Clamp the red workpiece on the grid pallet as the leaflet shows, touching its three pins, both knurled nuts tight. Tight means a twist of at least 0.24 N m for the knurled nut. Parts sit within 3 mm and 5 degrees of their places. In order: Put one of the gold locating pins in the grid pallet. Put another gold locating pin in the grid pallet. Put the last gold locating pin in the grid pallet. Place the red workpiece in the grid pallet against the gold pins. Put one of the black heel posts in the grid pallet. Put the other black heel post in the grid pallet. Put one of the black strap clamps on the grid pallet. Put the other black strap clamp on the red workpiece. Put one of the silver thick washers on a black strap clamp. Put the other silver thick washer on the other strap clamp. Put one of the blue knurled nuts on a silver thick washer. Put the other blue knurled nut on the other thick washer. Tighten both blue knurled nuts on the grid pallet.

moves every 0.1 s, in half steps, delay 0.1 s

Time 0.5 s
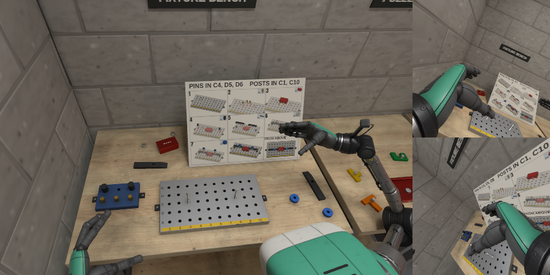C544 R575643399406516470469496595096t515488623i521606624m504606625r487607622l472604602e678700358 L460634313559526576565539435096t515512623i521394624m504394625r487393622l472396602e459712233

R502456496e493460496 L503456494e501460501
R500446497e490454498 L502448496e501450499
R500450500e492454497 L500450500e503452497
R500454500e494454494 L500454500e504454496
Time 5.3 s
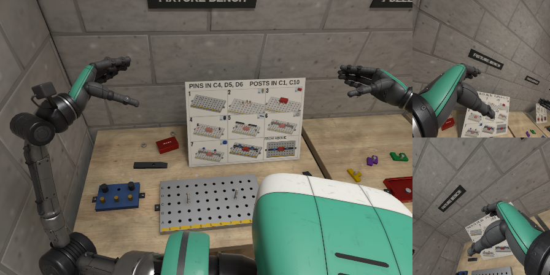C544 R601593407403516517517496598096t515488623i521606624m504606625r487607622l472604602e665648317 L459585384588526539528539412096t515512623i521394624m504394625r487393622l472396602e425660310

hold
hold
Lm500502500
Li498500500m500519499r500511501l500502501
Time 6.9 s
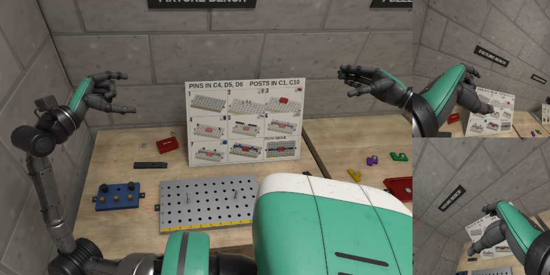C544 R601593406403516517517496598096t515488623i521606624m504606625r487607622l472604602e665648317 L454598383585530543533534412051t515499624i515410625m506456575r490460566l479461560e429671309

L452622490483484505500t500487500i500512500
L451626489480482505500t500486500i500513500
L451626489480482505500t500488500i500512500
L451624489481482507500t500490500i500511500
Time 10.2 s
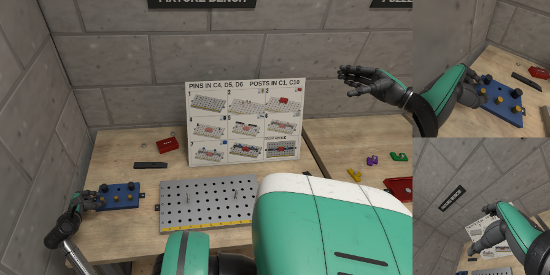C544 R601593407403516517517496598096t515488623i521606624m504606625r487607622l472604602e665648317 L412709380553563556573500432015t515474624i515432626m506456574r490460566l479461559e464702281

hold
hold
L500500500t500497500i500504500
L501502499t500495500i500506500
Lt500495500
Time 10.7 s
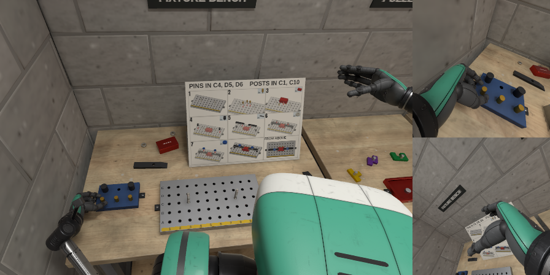C544 R601593406403516517517496598096t515488623i521606624m504606625r487607622l472604602e665648317 L412710380553563556573500432013t515473624i515434626m506456574r490460566l479461559e464702281

Lt500496500i500506500
Lt500496500i501506500
Lt500496500i501506500
Lt500496500i501505500
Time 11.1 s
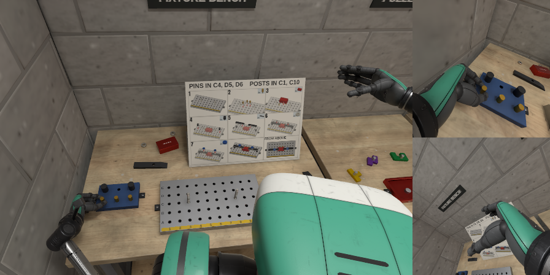C544 R601593406403516517517496598096t515488623i521606624m504606625r487607622l472604602e665648317 L412711380553563556573500432005t515468625i516440626m506456574r490460566l479461559e464702281

Lt500497499i500505498
L500496500t500492497i501509496m500500497r500500498l500500498
L500492500t501488496i502512495r500500497
L499480499m500500497l501500497
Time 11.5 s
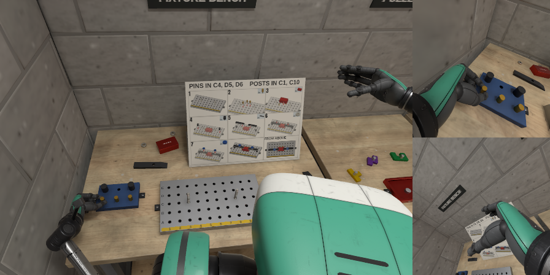C544 R601593406403516517517496598096t515488623i521606624m504606625r487607622l472604602e665648317 L412710380553563556573500432003t515468624i516443625m506456573r490460565l479461558e464702281

L500466500m500500497r500500497
L501446501m500500497r500500497l501499498
L510434502500504500500m500500497l500500498
L542444507500516500500m500500497r500500497l500500498
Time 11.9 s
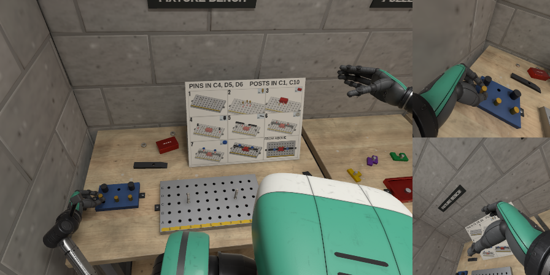C544 R601593406403516517517496598096t515488623i521606624m504606625r487607622l472604602e665648317 L412702380553563556573500432003t515467624i516443625m506456569r490460562l479460556e461701282

L582466513500530500500
L611484518500538500500m500500497r500499497l500499498
L624496520500542500500
L630502523501546499500t502488496m500500497r500499498l500499498
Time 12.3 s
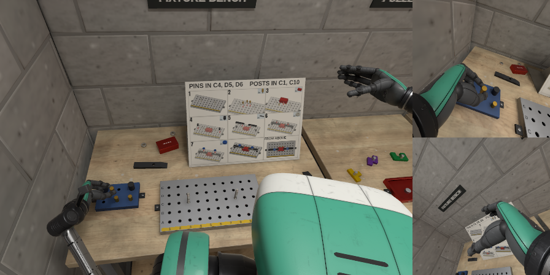C544 R601593406403516517517496598096t515488623i521606624m504606625r487607622l472604602e665648317 L431695383563564544557500418003t515467624i516443625m506456566r490460559l479460553e461701281

L631502521501546499500
L631502521500546500500m500499498r500499498l500499498
L631502521500546500500
L631502521501544499500
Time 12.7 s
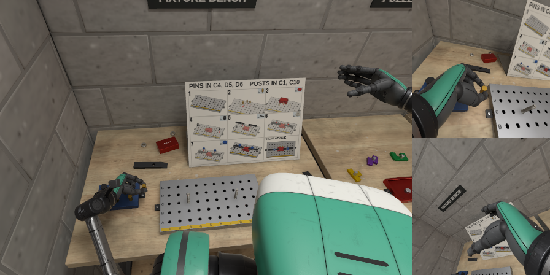C544 R601593406403516517517496598096t515488623i521606624m504606625r487607622l472604602e665648317 L458696386574564521527500404003t515467624i516443625m506455564r490459557l478459551e462702285

L632502523501544499500t502489497m500500499r499498499
L632504523500546500500
L632502523500546500500
L632502523501544499500e516502565
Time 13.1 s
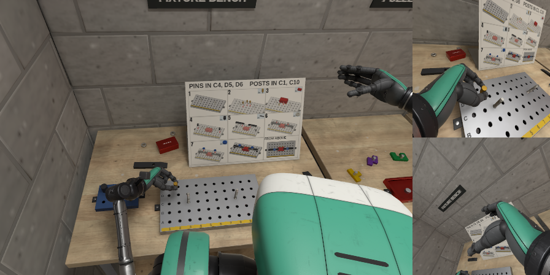C544 R601593406403516517517496598096t515488623i521606624m504606625r487607622l472604602e665648317 L486697390577564496495500400003t515467624i516443625m506455563r490457556l478458551e461702294

L632504523501542499500e524502571
L618510520500538500500e527498566
L596516516500532500500
L556530510501518499500
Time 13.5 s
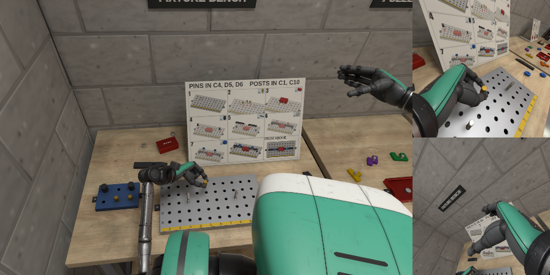C544 R601593407403516517517496598096t515488623i521606624m504606625r487607622l472604602e665648317 L512698393572564474466500406003t515467624i516443625m506455563r490457556l478458551e466702308

L523538503501506499500
L503528500
hold
hold
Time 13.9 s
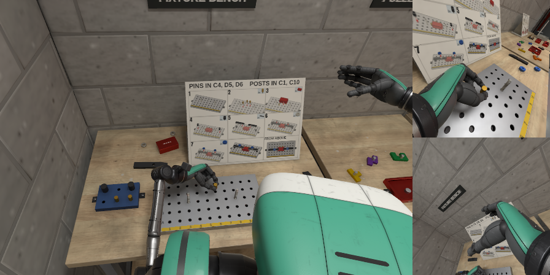C544 R601593406403516517517496598096t515488623i521606624m504606625r487607622l472604602e665648317 L517704394571563470460501408003t515467624i516443625m506455563r490457556l478458551e468702307

hold
L503502500498500504500
L504504499497500506500
L503504497
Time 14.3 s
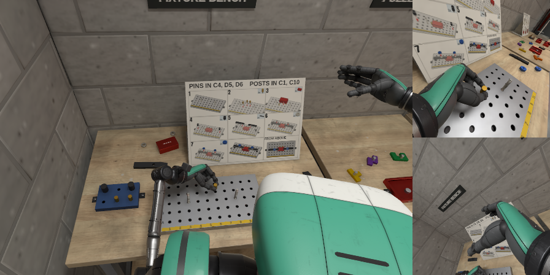C544 R601593406403516517517496598096t515488623i521606624m504606625r487607622l472604602e665648317 L517705394570564470461500408003t515467624i516443625m506455563r490457556l478458551e468702308

L500506497
L500506500
L500508500t503488497
L500510500
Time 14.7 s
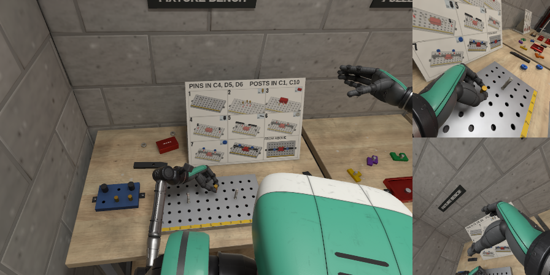C544 R601593406403516517517496598096t515488623i521606624m504606625r487607622l472604602e665648317 L517706394570565469461499408003t515467624i516443625m506455563r490457556l478458551e468702307

L500512500
L500512500
L499512499
L499508499
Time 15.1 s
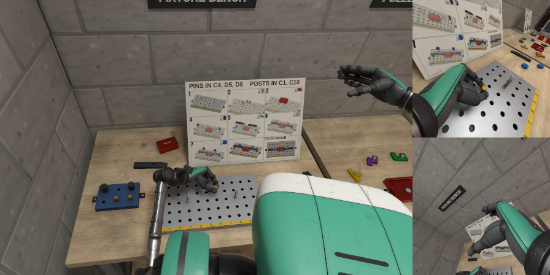C544 R601593406403516517517496598096t515488623i521606624m504606625r487607622l472604602e665648317 L517708394570565469461499408003t517467624i516443625m506455563r490457556l478458551e468702306

L500502500
hold
hold
Lt500494498i500505498
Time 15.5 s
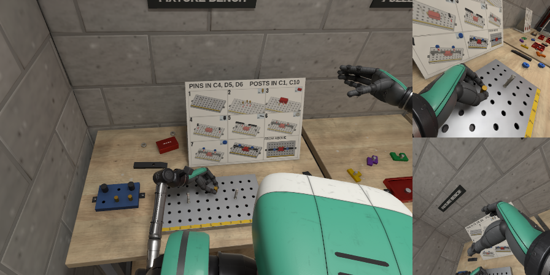C544 R601593406403516517517496598096t515488623i521606624m504606625r487607622l472604602e665648317 L517709394570565469461499408003t517467624i516443625m506455563r490457556l478458551e468702306

Lt500499500i500501500
Lt500501500i500499500
Lt500502500i500499500
Lt500502500i500498500
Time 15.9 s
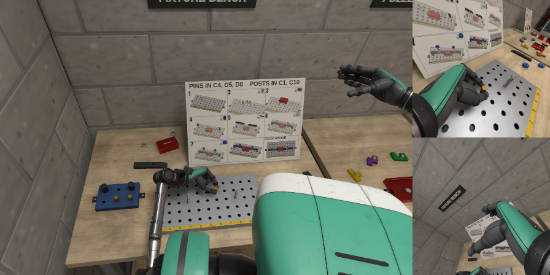C544 R601593406403516517517496598096t515488623i521606624m504606625r487607622l472604602e665648317 L517709394570565469461499408006t517469625i516441626m506455563r490457556l478458551e468702306

Lt501503500i500497500
Lt500506500i500492500m500501504r500502504l500501503
Lt499505500i499493500r500501504
Lt498503500m500501508r500502507l501502506
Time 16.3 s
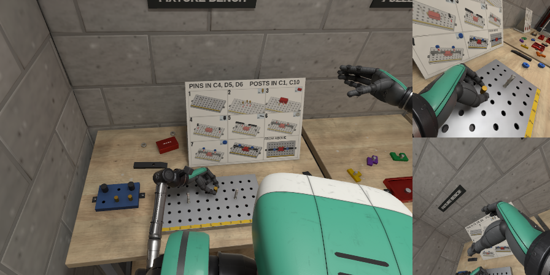C544 R601593406403516517517496598096t515488623i521606624m504606625r487607622l472604602e665648317 L517709394570565469461499408012t517473625i516436626m506456564r490458558l478459552e468702306

Lm500500505r500500504l500501504
Lm500500503r500500504l500500503
Lm500500502r500500502l500500502
Lm500500502r500500502
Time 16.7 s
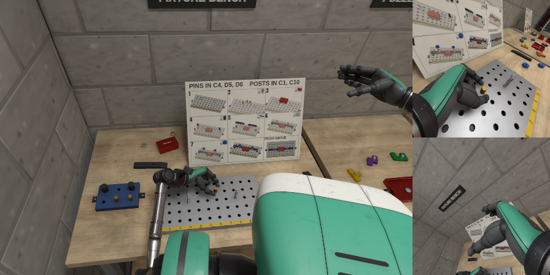C544 R601593406403516517517496598096t515488623i521606624m504606625r487607622l472604602e665648317 L517709394570565469461499408015t515475625i515432626m506457571r490459564l478460558e468702306

hold
L500488500m500500502r500500502l501500501
L500468500m500500502r500501501l501500501
L500440500m500500502r500501501
L497416500
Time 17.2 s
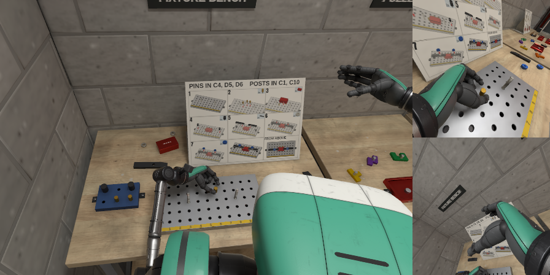C544 R601593406403516517517496598096t515488623i521606624m504606625r487607622l472604602e665648317 L517703394570565470461499408015t515475625i515432626m507457573r490459566l479461559e467702308

L477418497499494501500l500500501
L446440490499482501500
L413472484500472500500e477504458
L387500478500464500500e482508435
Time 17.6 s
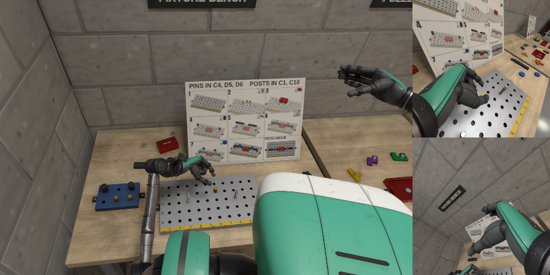C544 R601594407403516517517496599096t515488623i521606624m504606625r487607622l472604602e665648317 L507690393572565478472499404015t515475625i515432626m507457574r490460566l479461560e463700307

L376516475500462503500e485506426
L373520475500460503500e489502428
L372520476500460503500e494502433
L372520476498458504500e500502442
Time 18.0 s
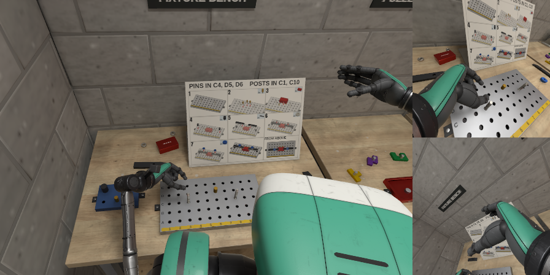C544 R601593406403516517517496599096t515488623i521606624m504606625r487607622l472604602e665648317 L481694388575566500501498400015t515475625i515432626m507457574r490460566l479461560e460701291

L372522476498458504500
L372522476501460504500
L372522476501460504500
L375522476498458504500
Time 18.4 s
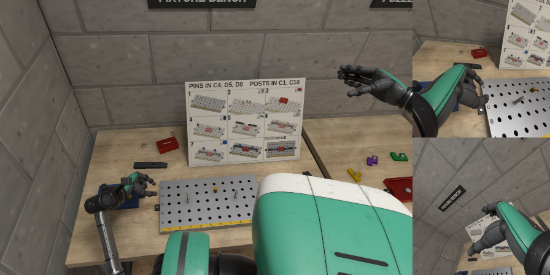C544 R601593406403516517517496598096t515488623i521606624m504606625r487607622l472604602e665648317 L454698384570568522531499405015t515475625i515432626m507457574r490460566l479461560e461701282

L379520478498460504500
L387520481500462503500
L406518482500468503500
L431514486500476503500
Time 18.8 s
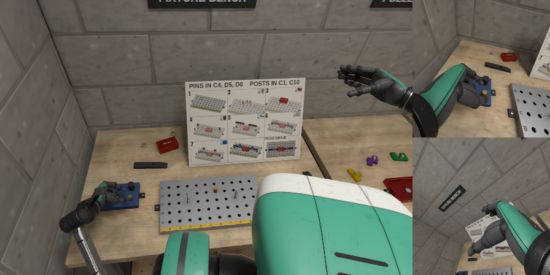C544 R601593406403516517517496598096t515488623i521606624m504606625r487607622l472604602e665648317 L430702380561570539555499416015t515475625i515432626m507457574r490460566l479461560e461701279

L459508492500486503500
L483504497
L496500501
hold
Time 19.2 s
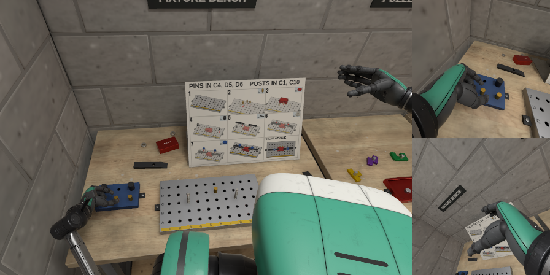C544 R601593406403516517517496598096t515488623i521606624m504606625r487607622l472604602e665648317 L425703379557570542560500420015t515475625i515432626m507457574r490460566l479461560e461701279

hold
hold
L500514508
L498530516
L498536513
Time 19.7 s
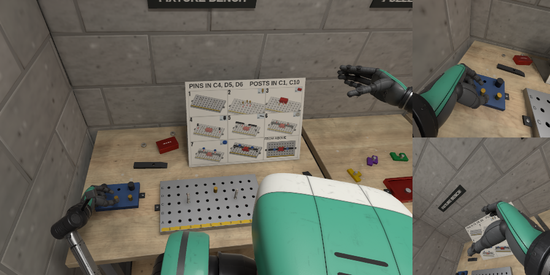C544 R601593406403516517517496598096t515488623i521606624m504606625r487607622l472604602e665648317 L425705380557570542560500420015t515475625i515432626m507457574r490460566l479461560e461701279

L500532506
L501518501
hold
hold
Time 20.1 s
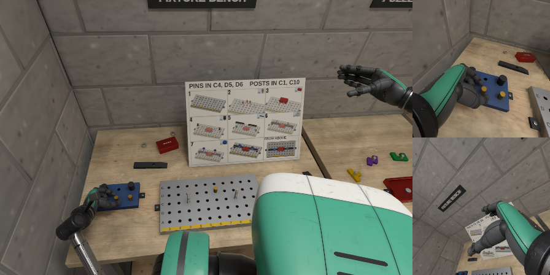C544 R601593406403516517517496598096t515488623i521606624m504606625r487607622l472604602e665648317 L425710382557570542560500420015t515475625i515432626m507457574r490460566l479461560e462702280

L499500499
Lt500496500i500504500
Lt500494500i500506500
Lt500494500i500506500
Lt500495500i501506500
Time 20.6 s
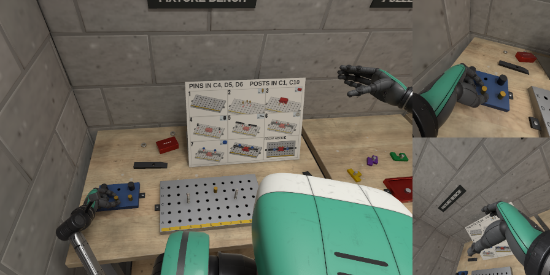C544 R601593406403516517517496598096t515488623i521606624m504606625r487607622l472604602e665648317 L424710382557570542560500420008t515470625i515437626m507457574r490460566l479461560e462702280

Lt500495500i501506500
Lt500495500i501506500
Lt500498499i500503499
Lt500494498i500507498m500500499r500500499l500500499
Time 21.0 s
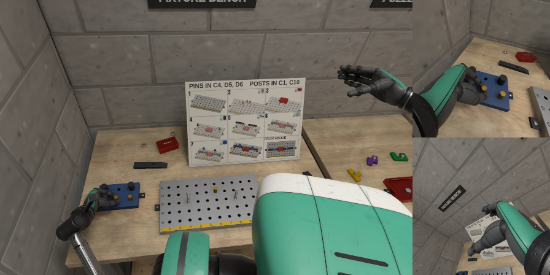C544 R601593406403516517517496598096t515488623i521606624m504606625r487607622l472604602e665648317 L424710382557570542560500420004t515468625i516441626m507457574r490460566l479461560e462702280

Lt501490496i502510496m500500497r500500497l500500497
Lt501487496i502512496l501500497
Lm500500497r500500497
L500496500i501512496m500500497r500500497l501499498
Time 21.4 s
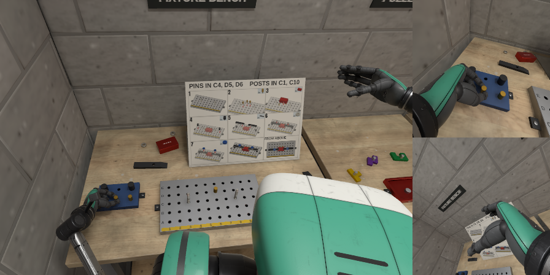C544 R601593406403516517517496598096t515488623i521606624m504606625r487607622l472604602e665648317 L424710382557570542560500420003t515467624i516442626m507456571r490460563l479461557e462702280

L500492500i502512496m500500497l501500498
L500480500m500500497r500500497l500500498
L503466500t501487496m500500497r500499497l500500498
L510450502501504499500
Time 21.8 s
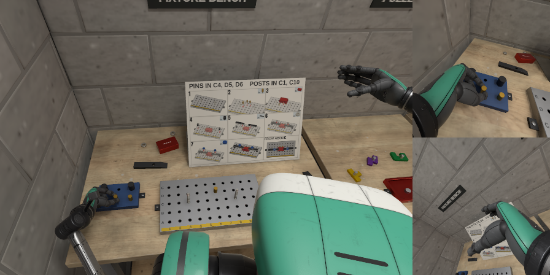C544 R601593406403516517517496598096t515488623i521606624m504606625r487607622l472604602e665648317 L425706382557570542560500420003t515467624i516442626m507456567r490460560l479460554e461701280

L524444505501510499500m500500497r500499497l500499498
L566462511500528500500
L607484519500546500500
L628494524500556500500t502488497m500499498r500499499l500499498
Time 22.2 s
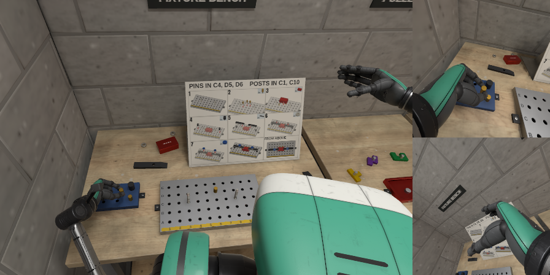C544 R601593406403516517517496598096t515488623i521606624m504606625r487607622l472604602e665648317 L438699384564570531544500410002t515467624i516442626m507456565r490459557l478459552e458700282

L634494524500558500500e494500534
L635494523501558499500
L635494523501558499500r499499499
L635494523501558499500
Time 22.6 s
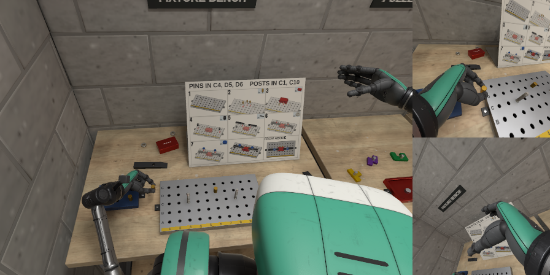C544 R601593406403516517517496598096t515488623i521606624m504606625r487607622l472604602e665648317 L466698388571570503504500400003t515467625i516442626m507455563r490458556l478458551e457700290

L635494523500556500500
L637496524500556500500
L635496523501556499500e516494587
L623502521501550499500e526494583
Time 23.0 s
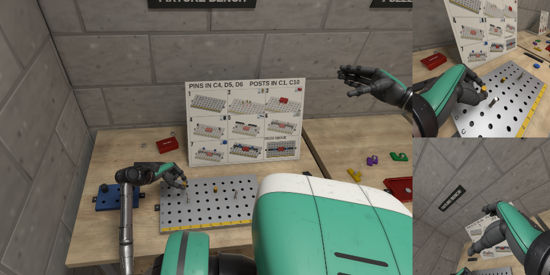C544 R601593406403516517517496598096t515488623i521606624m504606625r487607622l472604602e665648317 L494697391566570474463500407003t515467625i516442626m507455563r489457556l478458551e457698305

L603512518501542499500e530494569
L562526510500526500500
L525536503
L503526500
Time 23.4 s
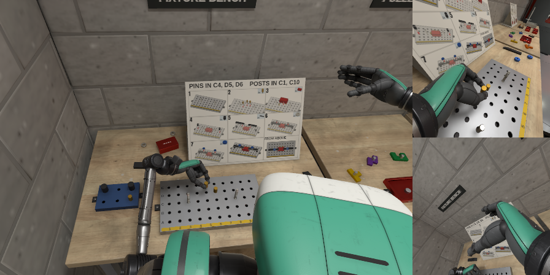C544 R601594407403516517517496598096t515488623i521606624m504606625r487607622l472604602e665648317 L508702393559570461445500417003t515467625i516442626m507455563r489457556l478458551e461697314

L499510499
hold
hold
L501506499503500497500
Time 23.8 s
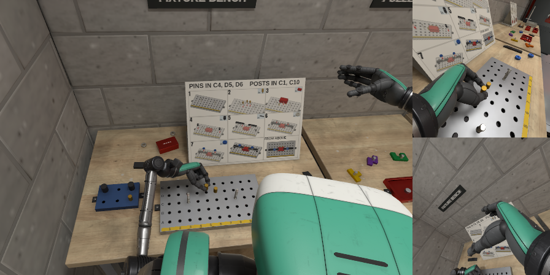C544 R601593406403516517517496598096t515488623i521606624m504606625r487607622l472604602e665648317 L508703393560570461445501416003t515467625i516442626m507455563r489457556l478458551e461698313

L501510499
L500510497
L501508499501500499500
L501508499
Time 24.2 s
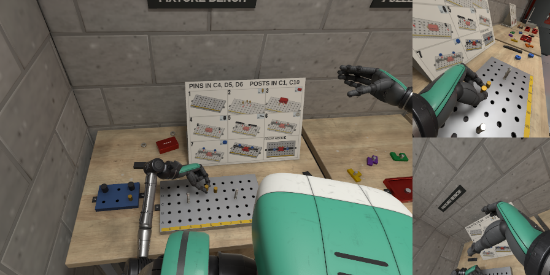C544 R601593406403516517517496598096t515488623i521606624m504606625r487607622l472604602e665648317 L509705393561570462445503416003t515467625i516442626m507455563r489457556l478458551e462699312

L500508500
L500510500
L500512500
L500514500
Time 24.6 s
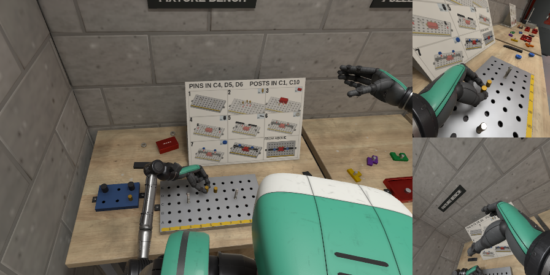C544 R601593406403516517517496598096t515488623i521606624m504606625r487607622l472604602e665648317 L509707393561570462445503416003t516467625i516442626m507455563r489457556l478458551e462699311

L500512500
hold
hold
hold
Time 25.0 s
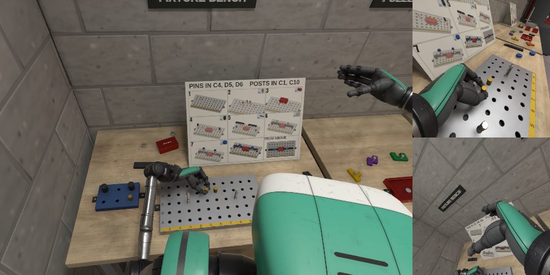C544 R601593406403516517517496598096t515488623i521606624m504606625r487607622l472604602e665648317 L509709393561570463445503416003t516467625i516442626m507455563r489457556l478458551e462699311

L500502500t501494498i501506498
L499504499t501500500i500501500
L499504499t500501500i500499500
L499498499t500502500i500498500
L500476500t499502500i500498500
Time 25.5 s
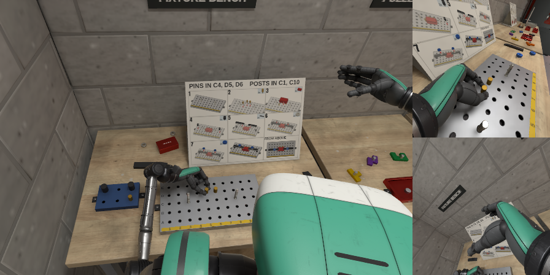C544 R601593406403516517517496598096t515488623i521606624m504606625r487607622l472604602e665648317 L508709393561570463445503416006t517468625i516440626m507455563r489457556l478458551e462699311

L501450501t499503500i499497500
L499424501t499507500i499492500m500502503r500500503l500501503
L492412500t499505500m500502505r500501504
L463428496504500507500m500501507r500502507l501502506
